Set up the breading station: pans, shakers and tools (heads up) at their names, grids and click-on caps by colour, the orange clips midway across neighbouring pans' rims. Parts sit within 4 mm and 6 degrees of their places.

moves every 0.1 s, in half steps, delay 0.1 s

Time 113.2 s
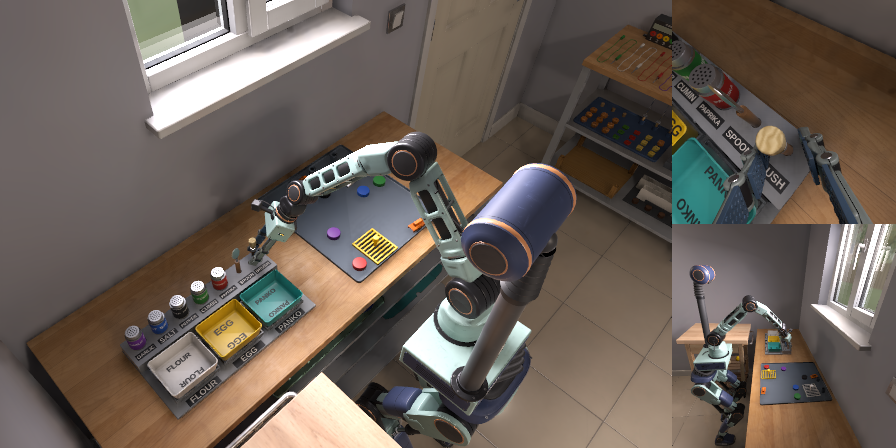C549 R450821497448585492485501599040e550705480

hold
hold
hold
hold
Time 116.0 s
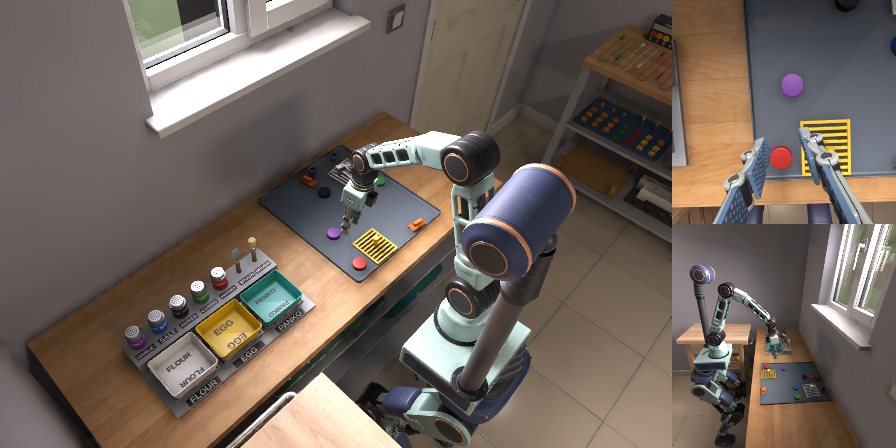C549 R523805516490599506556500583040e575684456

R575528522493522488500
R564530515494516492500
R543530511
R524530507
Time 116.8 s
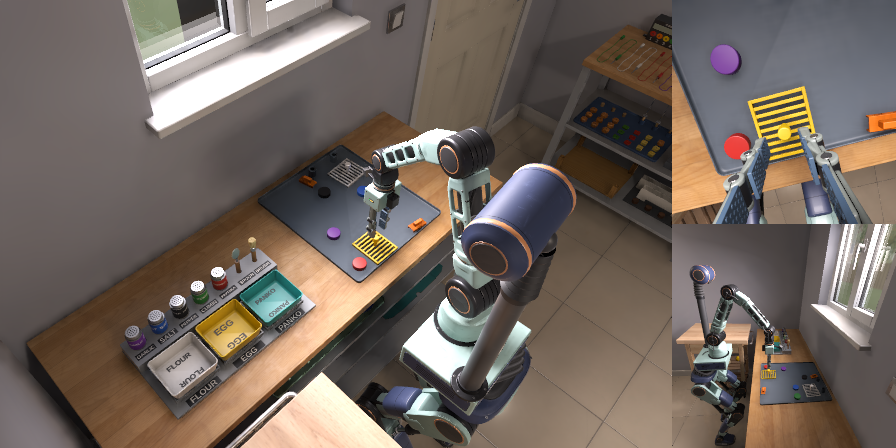C549 R542815521499600500570500571040e574686463

hold
hold
R499512498
R500528497
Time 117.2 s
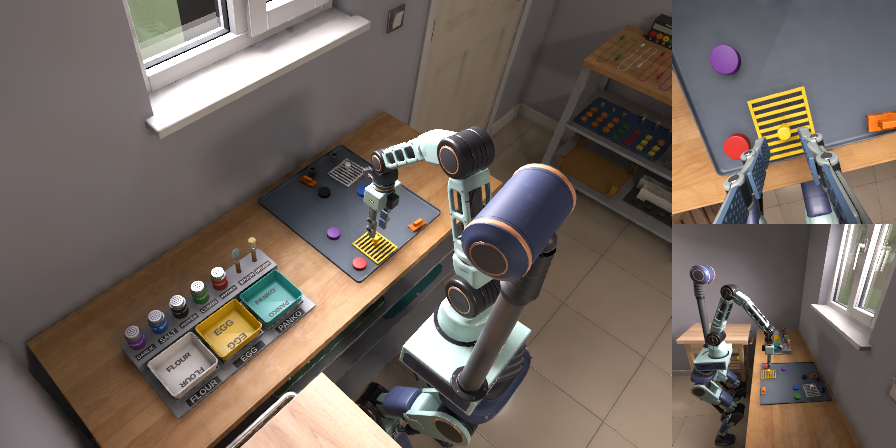C549 R542815521500600501570499571040e574686462

R499542498500502500500
R500548500501502502500
R500540500
R500526500
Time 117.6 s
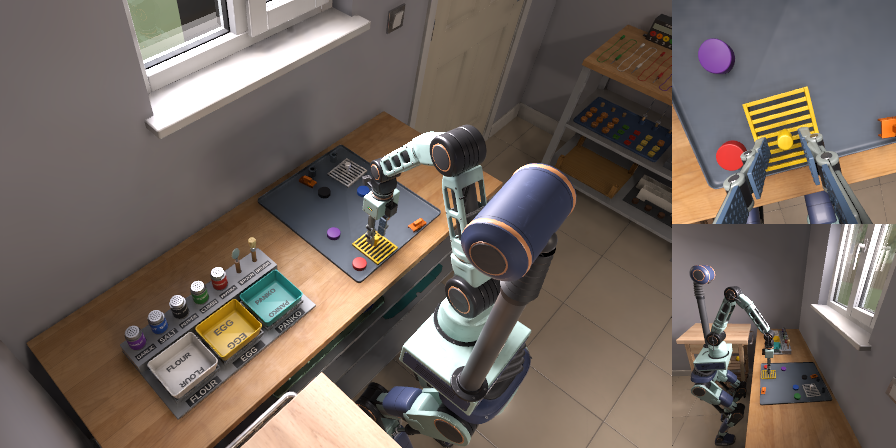C549 R542824521500600501571500571040e571688467

R500512500
hold
hold
R500500500500500500460
hold
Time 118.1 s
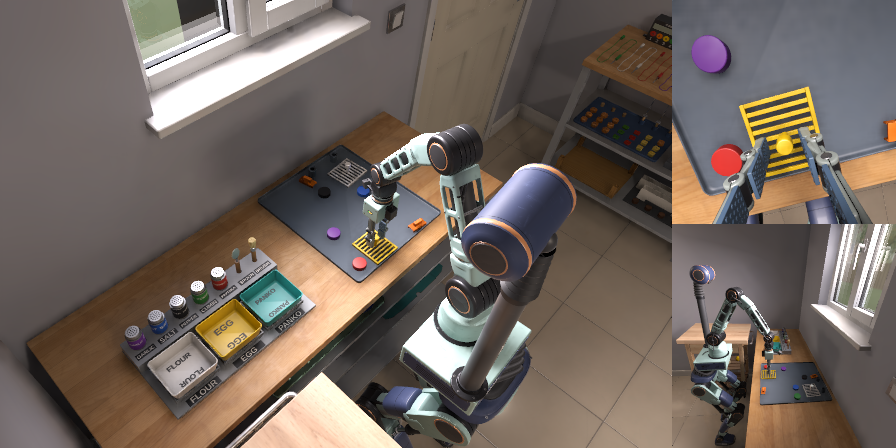C549 R542827521499600501571500571040e570690469

hold
hold
hold
hold
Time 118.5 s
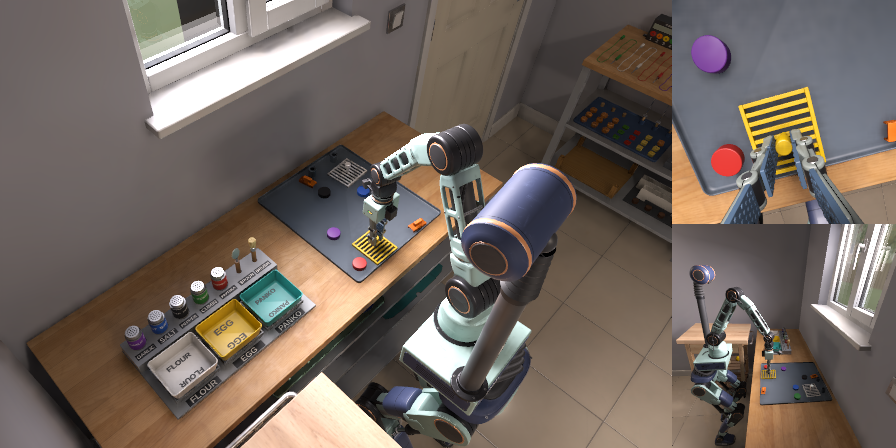C549 R542827521499600501571500571019e570690469

hold
hold
R499484498
R493466495
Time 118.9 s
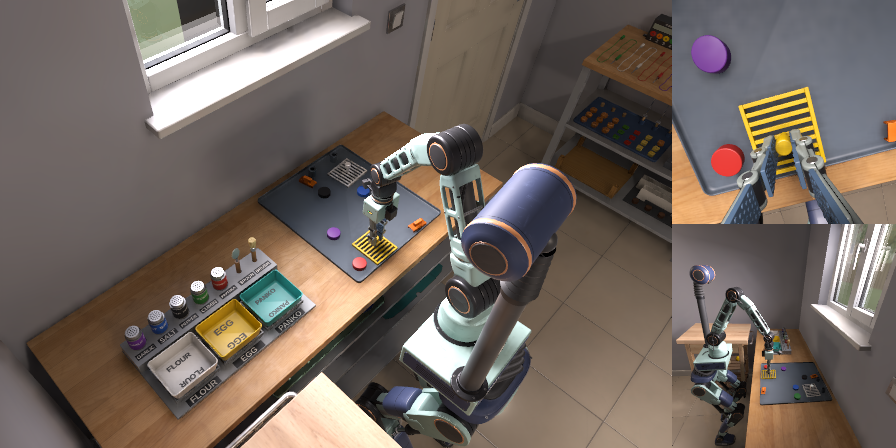C549 R542827521499600501571500571018e570690469

R478454482500498500500
R459452466499494498500
R439456451499484498500
R428464440500474500500
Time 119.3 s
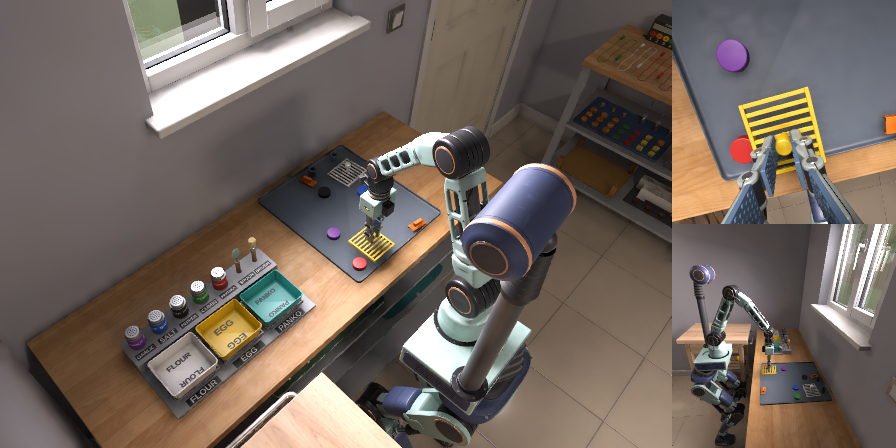C549 R538818517499600501569500572018e572687462

R424474438500468500500
R426482442500464500500
R426486442497462500500
R426486442497462500500
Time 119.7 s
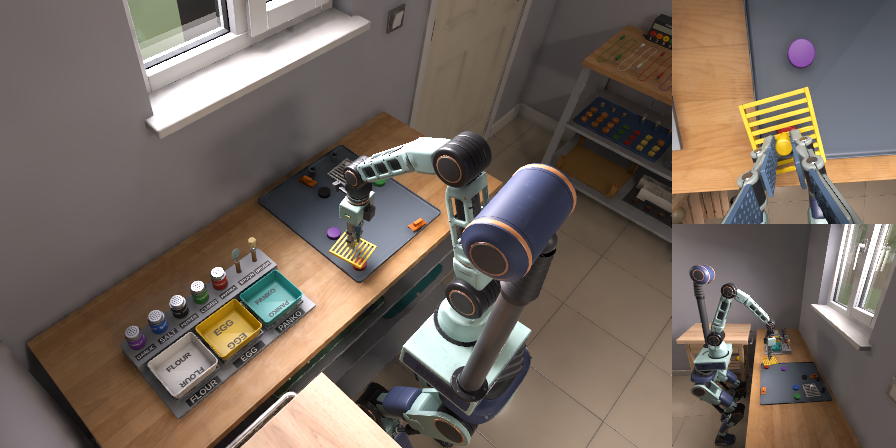C549 R521812504500600502551499586018e570685456

R426488442498464501500
R426490442498464501500
R426492442498464501500
R425492440500462500500
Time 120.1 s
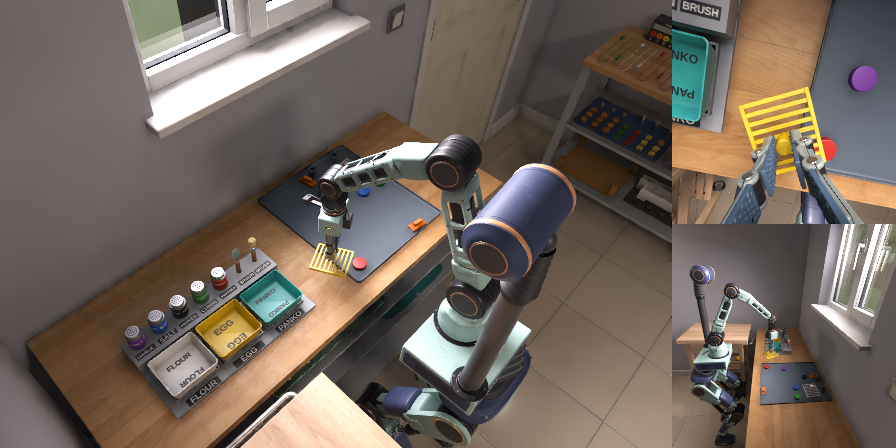C549 R505809491500600500525500597018e566686454

R425492440500462500500
R426492442498464501500
R423490441498464501500
R425490443500464503500
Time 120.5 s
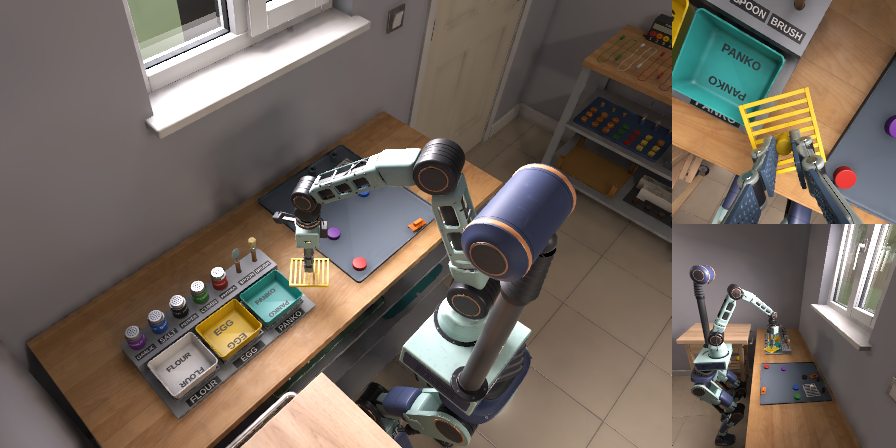C549 R489807478500600500497500600018e558689454

R425490440500462503500
R425492440498462501500
R423492441498464501500
R423494441498464501500
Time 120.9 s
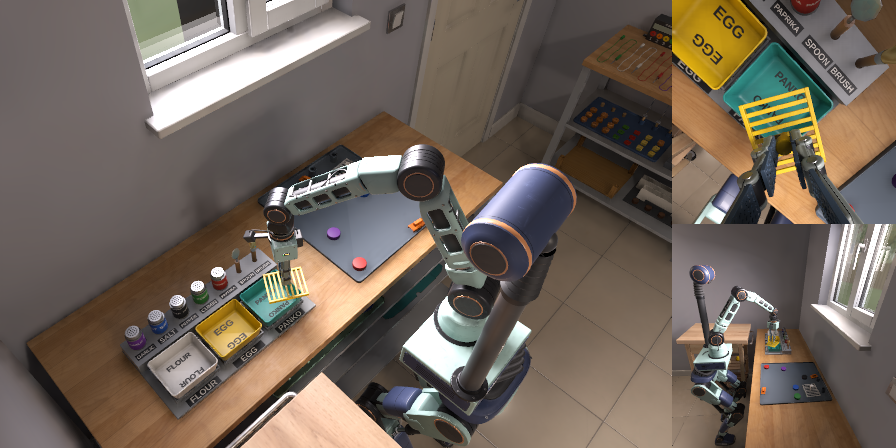C549 R472805465500600500469500595018e549693453

R426494442500464503500
R426496442501462502500
R424498438498464501500
R421504438498466501500
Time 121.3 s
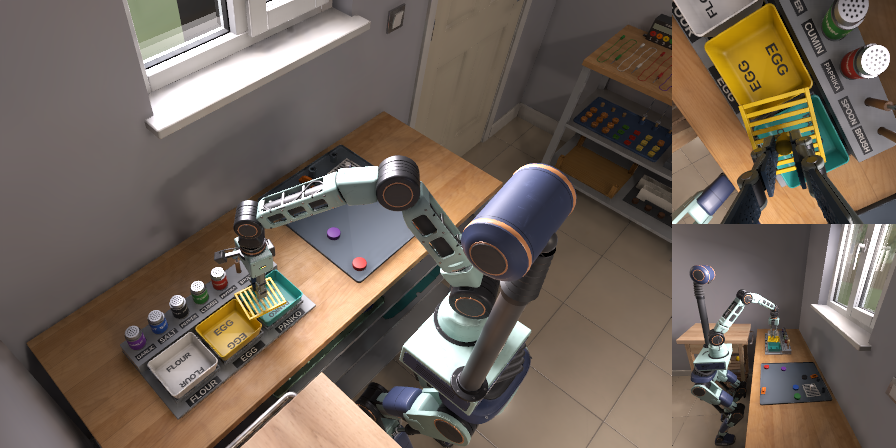C549 R456804452500600500444500583018e538700452

R427512443498476501500
R437520448500486503500
R459528466500494503500
R480528485
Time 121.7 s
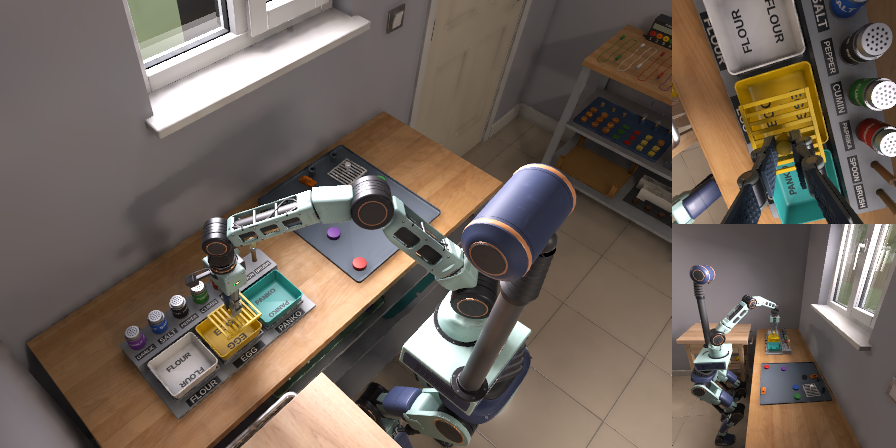C549 R440806439500600499430501571018e525712448

R495516497
hold
R500500500
hold
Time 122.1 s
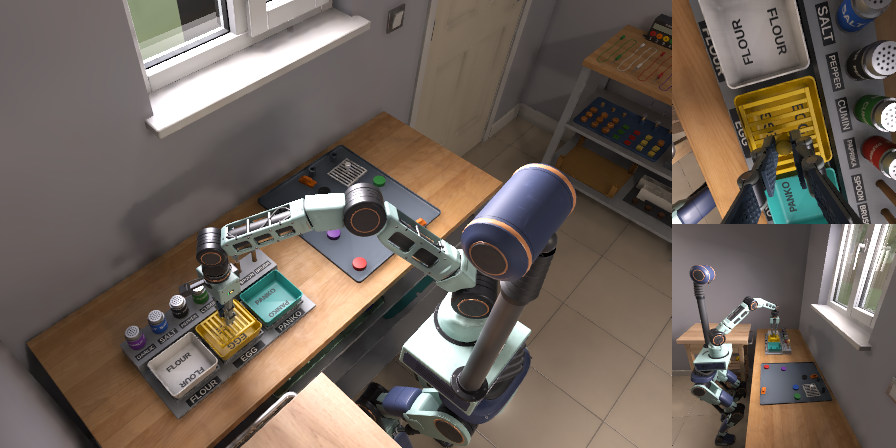C549 R438810437499600499429500571018e523715447

R500502500
R500510500
R498522501503500500500
R498534501
R499538498
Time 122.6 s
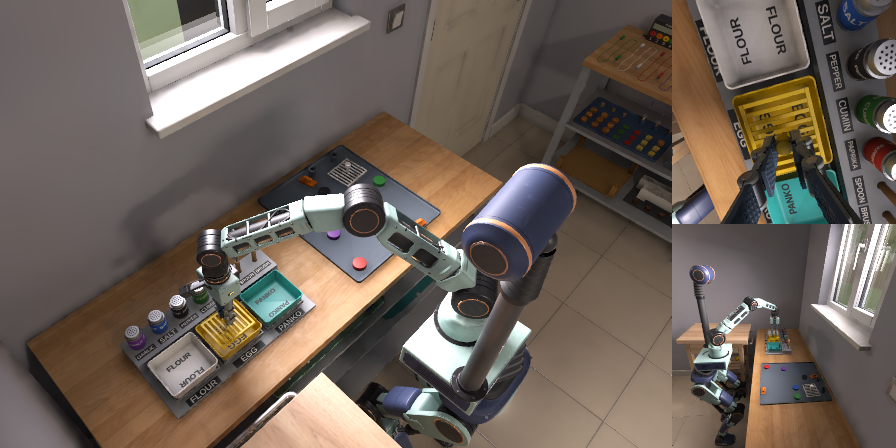C549 R438813437499600499429500571018e522716447

R500540500
R498538501
R500534500
R500524500
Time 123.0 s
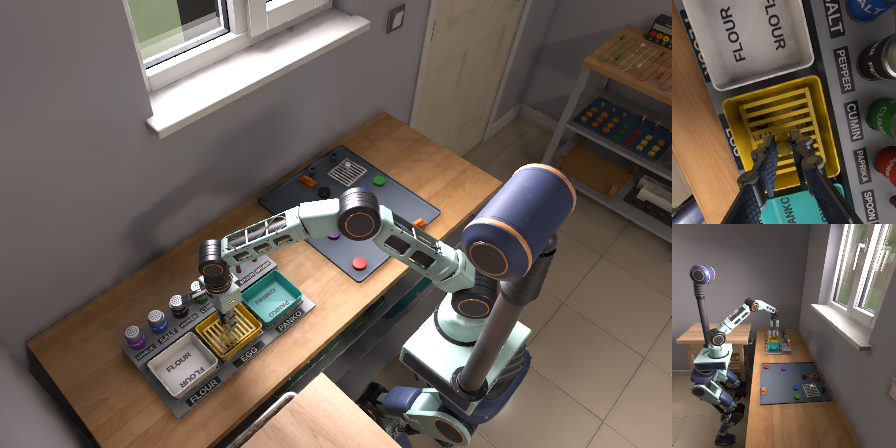C549 R438820437499600500429499571018e520719447

R500514500
R500504500500500500515
hold
hold
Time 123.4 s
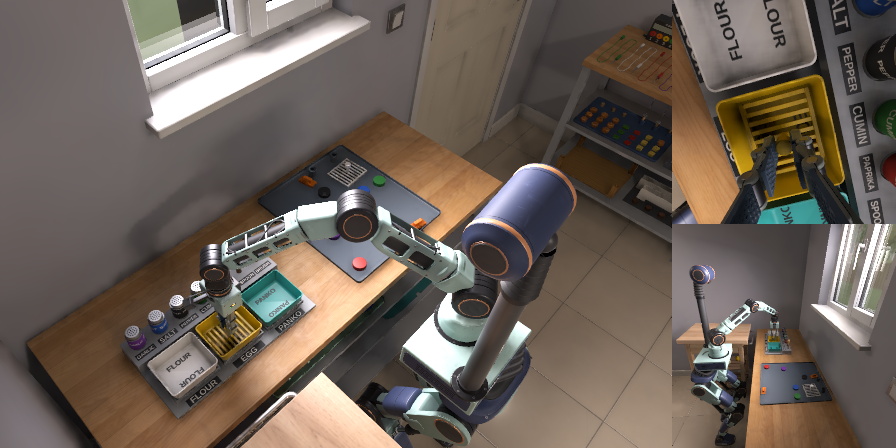C549 R437824437499600500429499571020e519720447

hold
hold
hold
R500484500
R500466500
